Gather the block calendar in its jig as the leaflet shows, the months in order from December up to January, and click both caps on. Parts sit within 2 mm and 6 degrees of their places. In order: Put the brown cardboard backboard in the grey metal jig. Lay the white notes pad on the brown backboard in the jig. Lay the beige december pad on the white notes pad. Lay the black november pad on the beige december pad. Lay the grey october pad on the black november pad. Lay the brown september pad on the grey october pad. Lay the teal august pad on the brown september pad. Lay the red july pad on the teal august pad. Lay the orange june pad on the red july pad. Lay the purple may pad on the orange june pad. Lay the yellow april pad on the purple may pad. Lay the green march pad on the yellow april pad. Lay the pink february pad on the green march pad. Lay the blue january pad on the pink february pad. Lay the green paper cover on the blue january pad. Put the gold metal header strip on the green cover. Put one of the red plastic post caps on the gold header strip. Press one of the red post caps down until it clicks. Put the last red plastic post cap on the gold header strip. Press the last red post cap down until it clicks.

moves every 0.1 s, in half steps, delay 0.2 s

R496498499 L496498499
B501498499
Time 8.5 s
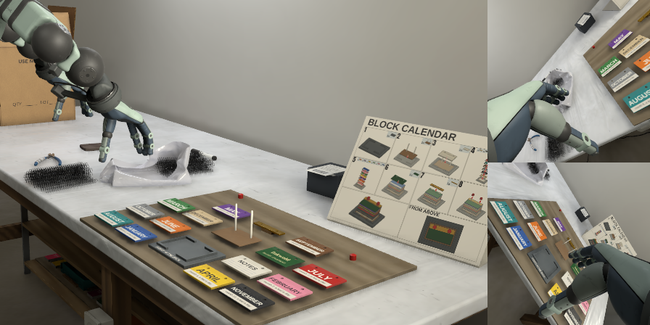C515 R445578560500600500564500577081t513490603i518589604m503590605r489590602e385500567 L400576644499600500435500424081t513510603i518411604m503411605r489410602e319508632

B502492497
B504483494
B507473492
B509465489
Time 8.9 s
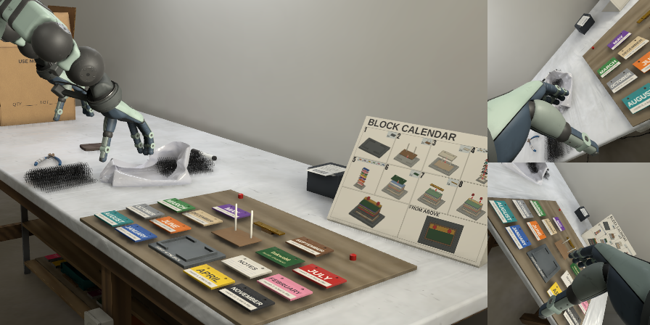C515 R446578559500600500565500576081t513490603i518589604m503590605r489590602e386500566 L402576643499600500435500424081t513510603i518411604m503411605r489410602e320508631

B511458486
B512452484
B514446482
B514442481
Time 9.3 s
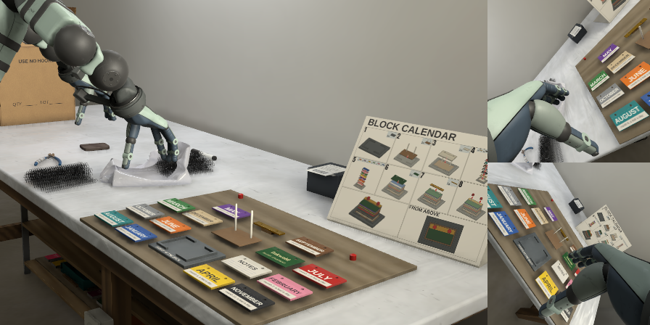C515 R461578547500600500567500574081t513490603i518589604m503590605r489590602e398500558 L419576632499600500432499426081t513510603i518411604m503411605r489410602e335508625

B515440480
R498498500 B515437480
B516437479
B515437480
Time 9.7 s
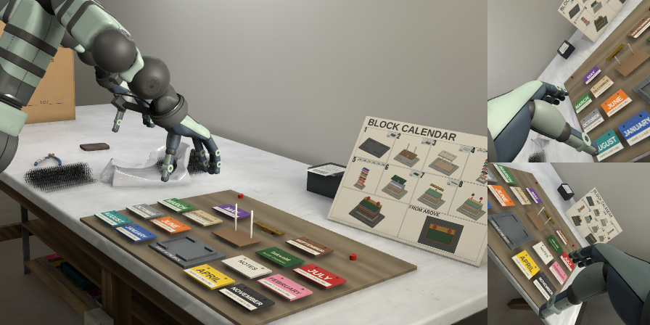C515 R482578526500600500571500570081t513490603i518589604m503590605r489590602e420500542 L445576614499600500428499430081t513510603i518411604m503411605r489410602e360508612

B515441481
L494498503 B514444482
B513450483
B511454484
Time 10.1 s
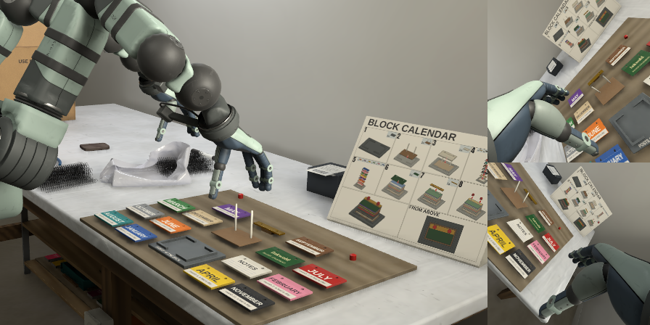C515 R504578504500600500575500566081t513490603i518589604m503590605r489590602e442500523 L472576594499600500425499434081t513510603i518411604m503411605r489410602e386508596

B510462487
B508469490
B506477493
B504486495
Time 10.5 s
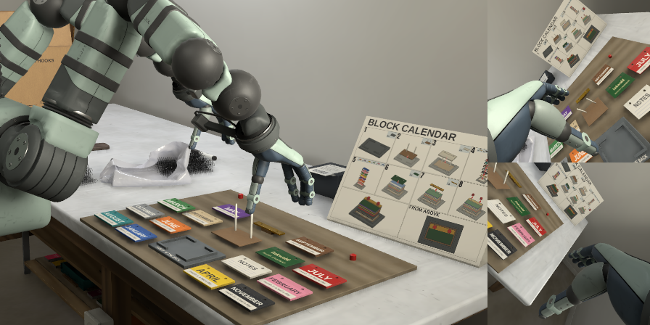C515 R518578487500600500578500562081t513490603i518589604m503590605r489590602e458500508 L490576578499600500422499438081t513510603i518411604m503411605r489410602e405508584

hold
hold
B500500500
E510503
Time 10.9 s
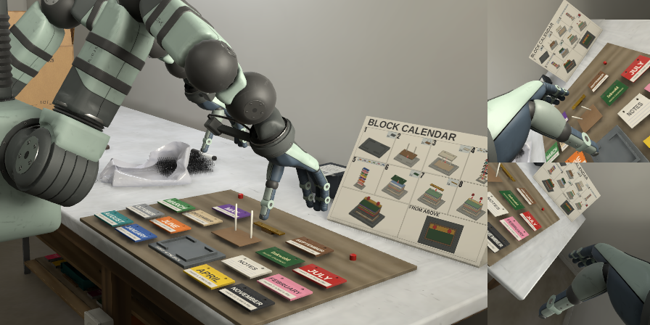C515 R521578482500600500579500561081t513490603i518589604m503590605r489590602e463500503 L495576574499600500421499439081t513510603i518411604m503411605r489410602e412508580

E535510
E569520
E599528
E612532
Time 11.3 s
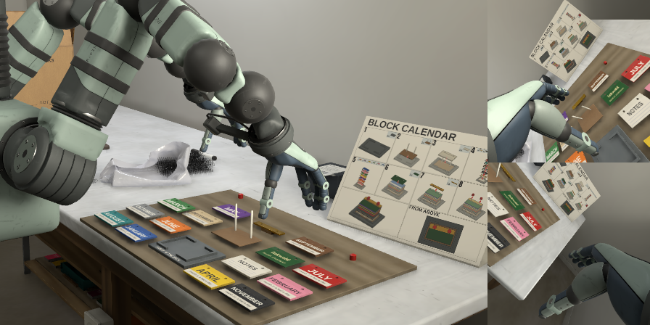C515 R521578483500600500579500561081t513490603i518589604m503590605r489590602e463500503 L494576574499600500421499439081t513510603i518411604m503411605r489410602e412508579

E605530
E578522
hold
hold
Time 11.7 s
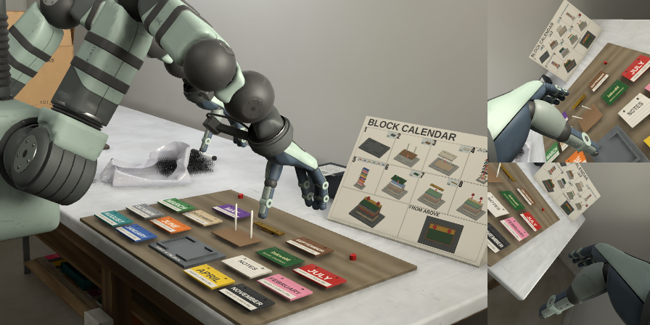C515 R521578483500600500579500561081t513490603i518589604m503590605r489590602e463500503 L494576574499600500421499439081t513510603i518411604m503411605r489410602e412508579

hold
hold
hold
hold
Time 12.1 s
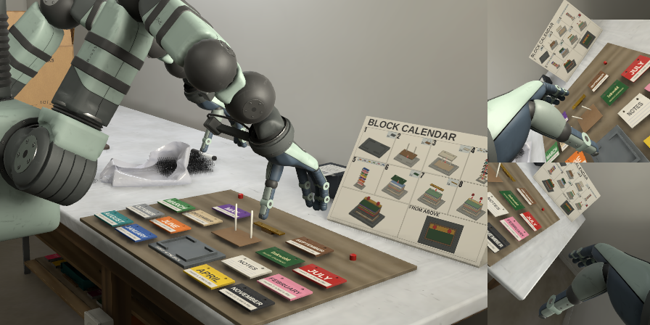C515 R521578483500600500579500561081t513490603i518589604m503590605r489590602e463500503 L494576574499600500421499439081t513510603i518411604m503411605r489410602e412508579

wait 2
Li501500500r500507501
Lm501500500r500532497
Li502500500m502500500r501553476
Lr502548460
Lr502525458
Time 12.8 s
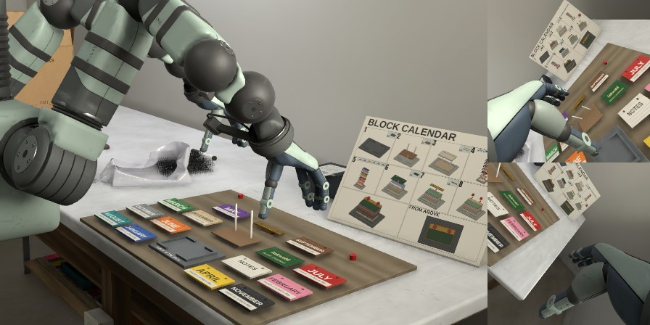C515 R521578483500600500579500561081t513490603i518589604m503590605r489590602e463500503 L494576574499600500421499439081t513510603i518411604m503411605r489414603e412508579

Lr501506474
hold
Lr500500496
hold
